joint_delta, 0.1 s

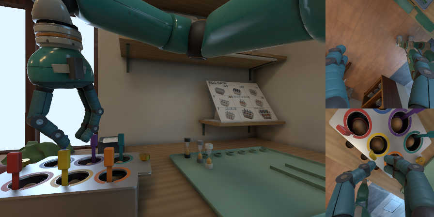R joints 112 58 -74 113 -87 96 -23, 458 -129 181, 15 -14 -98, 19 -97 17, 15, tips 0 -16 146, 12 16 147, -12 15 146. L joints 125 136 -86 127 -69 105 -71, 246 471 242, 0 0 -100, 0 -100 0, 126, tips 0 75 145, 12 -74 147, -12 -74 147. Torso joints 439. Base. Head -46 0. Camera 167 -64 230, 70 -72 0, -72 -70 0

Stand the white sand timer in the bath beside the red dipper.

R498548504495536525633522t500488500i500511500m500512500 L500499500500500500501500
